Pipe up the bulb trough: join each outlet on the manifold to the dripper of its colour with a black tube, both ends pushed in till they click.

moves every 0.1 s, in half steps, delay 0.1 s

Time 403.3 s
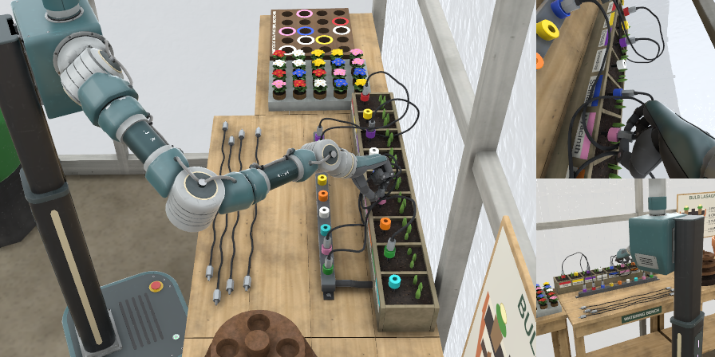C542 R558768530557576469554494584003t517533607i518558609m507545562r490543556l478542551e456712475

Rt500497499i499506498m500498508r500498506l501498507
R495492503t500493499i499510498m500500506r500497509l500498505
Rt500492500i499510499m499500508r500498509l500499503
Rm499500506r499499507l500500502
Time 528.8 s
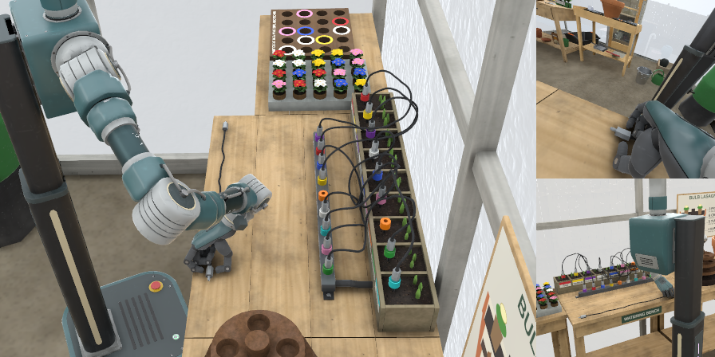C542 R454799500499593463400500502015t518526606i518568607m506544574r490540566l478539559e444710466

Rt500508498i501493498m501500497r500500497l501501498
Rt500515495i502487495l501500497
Rt501518493i503484493m500500497r500500497
R496502501500498500500t501515494i502487494m500500497r500500497l500500498
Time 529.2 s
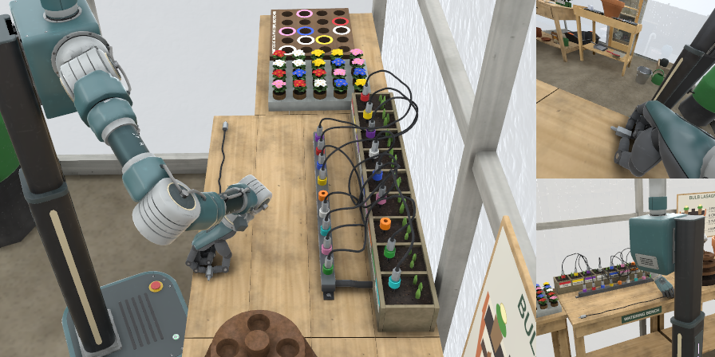C542 R454800500499593463400500502005t519533603i519562604m507544572r490540564l479539557e444710466

Rt501514495m500500497r500500497l501501498
R496500501500498500500t500515494i501487495m500500497r500500497l501501498
Rt501515493i503486495m500500497r500500497l500501498
R496502501500498500500t501516492i503486494m500500497l500500498
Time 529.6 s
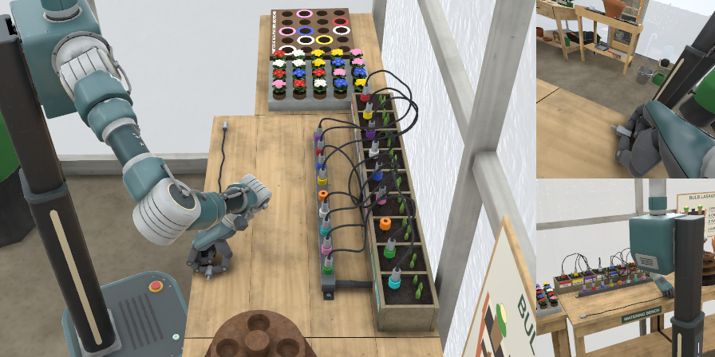C542 R454799500500593463400500501001t519536604i519560604m506544568r490540560l479540554e444710466

R496500501t501516491i501485493m500500497r500501497l500500498
R496490501
R497476503t502517491i503484492m500501497l500501499
R498456511t502515491i502485492r500501499l500501499
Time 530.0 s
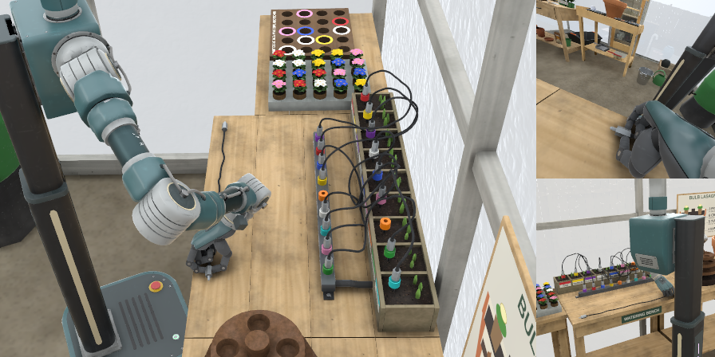C542 R454798500500593463400500500001t518536605i520560606m506544565r490541557l479540552e444710466

R499444521t501511494i501489495m500501498r500501498l500501499
R498438525t501507496i501493497m500501498l500501499
R496442526m500500499r499501499
R498464517r499502499
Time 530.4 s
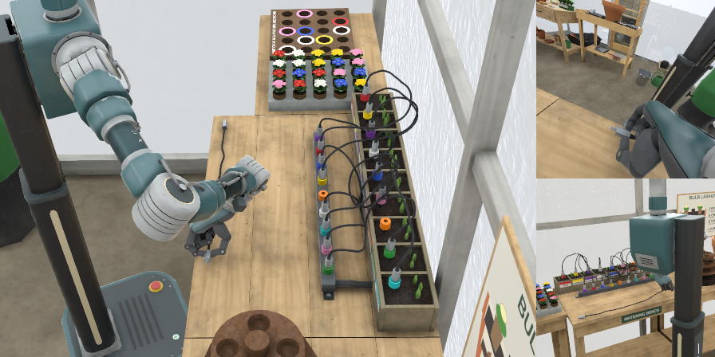C542 R454788503500593463400500500002t518535606i518560606m506545562r490542556l478541551e445706464

R498486507m500500501
Rr500501500
hold
hold
R529476516502516483500
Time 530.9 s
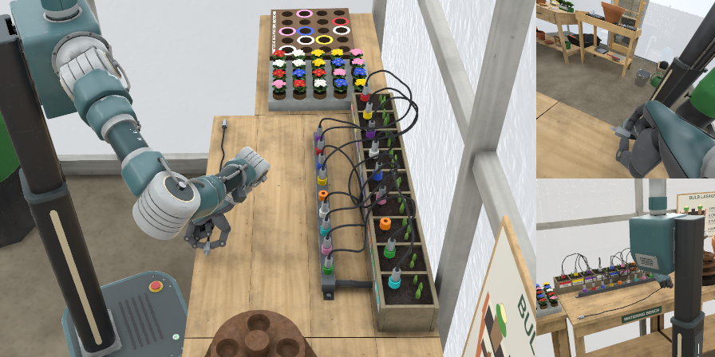C542 R454784505500593463400500501003t518535606i518560606m506545562r490543555l478542551e445705464

R559450529504532464500
R575438535505540453500t501509496
R573440536507538453500
R571444536509536453500
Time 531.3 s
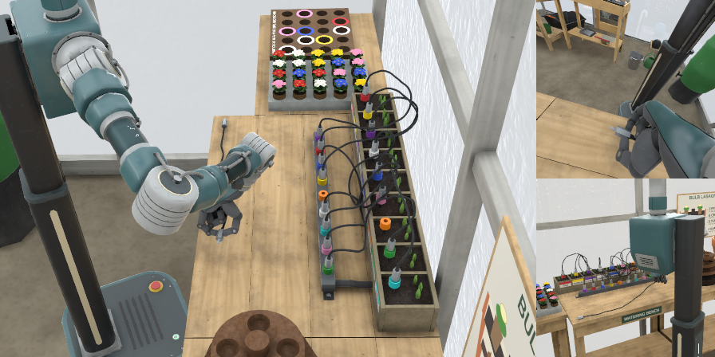C542 R465776510513592464404521519003t518535606i518560606m506545563r490543556l478542551e445699463

R569450539508532451500t501508496
R566466543510530450500t501509495
R565480548512528450500
R564494552512526450500
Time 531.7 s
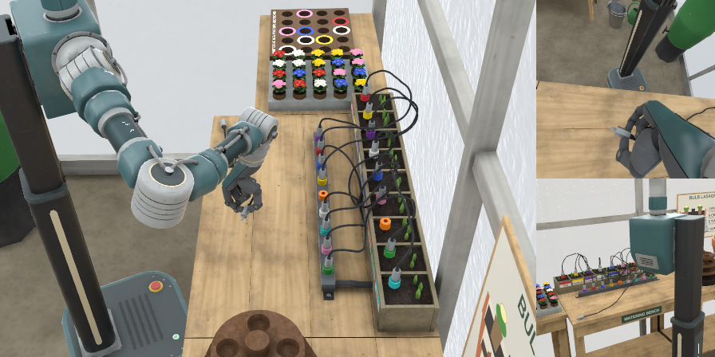C542 R481766518536586463424550542003t518535606i518560606m506545563r490543556l478542551e445694462

R563502555514522449500t502511494i502491496
R561506555516520449500t502513493i502489495
R556508554518518448500t502515492i502488494
R554510551521518450500t502517490i502486492e505526511
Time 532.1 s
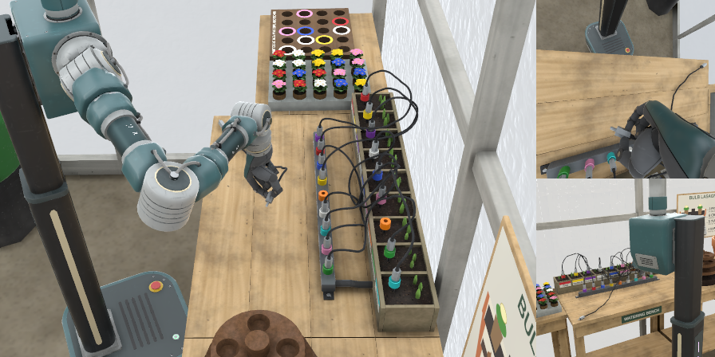C542 R494765527556574463450565557003t518535606i519560606m506545563r490543556l478542551e447699464

R551508547523516451500t502518489i503485491
R548508546525514453500
R543510543527512452500t503519489i499483490
R538512538530512454500t504518489
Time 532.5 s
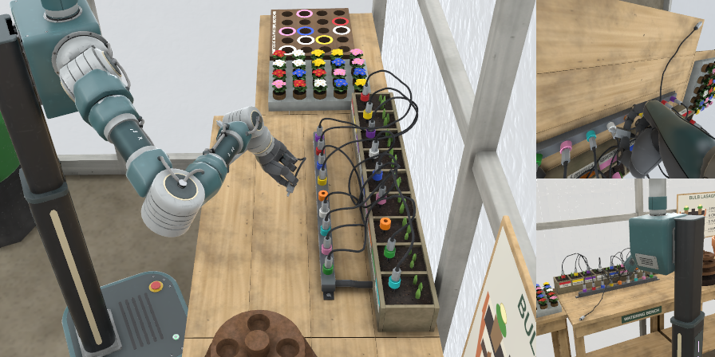C542 R509766539576554465487566574002t517536605i521560606m506545563r490543556l478542551e447706466

R535512533532512455500
R531514525535512457500
R526516522537512458500
R521518518538510462500
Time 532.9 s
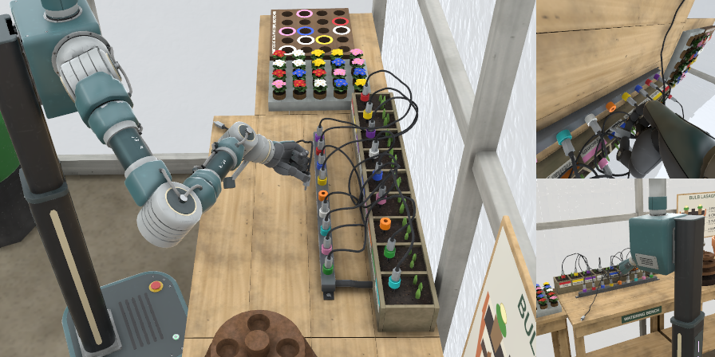C542 R517767546588536467513547587002t518536606i519560606m506545563r490543556l478542551e444716469

R518518514537510466500
R517518512536506477500
R517518510532502486500
R515516509526496498500t504517490i502485491
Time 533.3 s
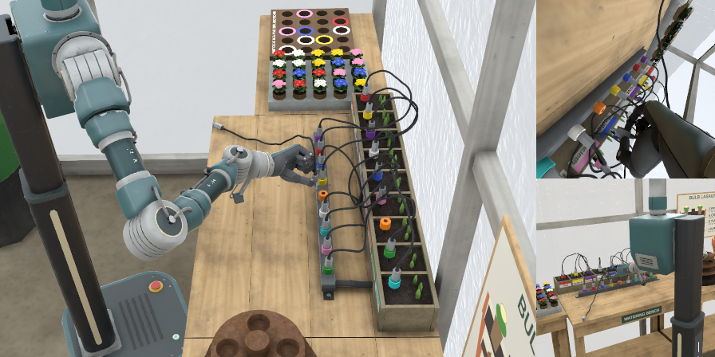C542 R522770549592524469527517595002t518536606i519560606m506545563r490543556l478542551e435730472

R513516509522492505500t503513493i501489494m500500499
R515512509522490507500t502508497i500493497r500501499
R512512507521492509500t500508496
R507508504514494505500
